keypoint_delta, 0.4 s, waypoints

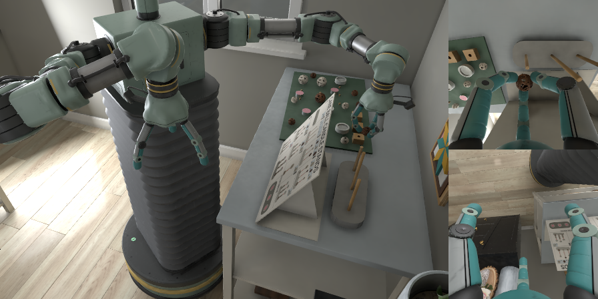R -120 486 577, 0 100 0, 82 0 58, 142, tips 0 -82 147, 71 41 147, -71 41 147. L 457 654 871, 0 100 0, 15 0 -99, 26, tips 0 23 146, 17 -9 146, -18 -10 146. Base. Camera 857, 0 65 76, 100 0 0

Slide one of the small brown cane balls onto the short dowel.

R500500501 L497595492498499513503499484t500490496i489507495m512507494 B500500500
